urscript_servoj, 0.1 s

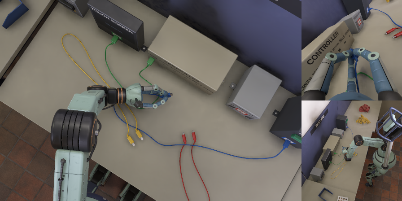R joints -27 57 102 84 -80 132, 544 22 77, 57 -80 -20, -53 -17 -83, 5, tips 0 -6 145, 11 5 146, -11 5 146. Torso joints 290. Base. Camera 391 -10 1184, 10 6 -99, 54 -84 0
servoj([-0.4660, 0.9968, 1.7759, 1.4611, -1.3908, 2.3099])
rq_move(247)
set_thumb([0.000, -0.006, 0.145])
set_index([0.011, 0.005, 0.146])
set_middle([-0.011, 0.005, 0.146])
set_torso([0.290])
set_base([0.000, 0.000, 0.0000])

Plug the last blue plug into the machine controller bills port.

servoj([-0.4326, 1.0035, 1.8583, 1.2980, -1.4379, 2.2165])
rq_move(255)
set_thumb([0.000, 0.003, 0.140])
set_index([-0.006, -0.003, 0.136])
set_middle([0.006, -0.003, 0.136])
set_base([0.000, 0.000, -0.0001])
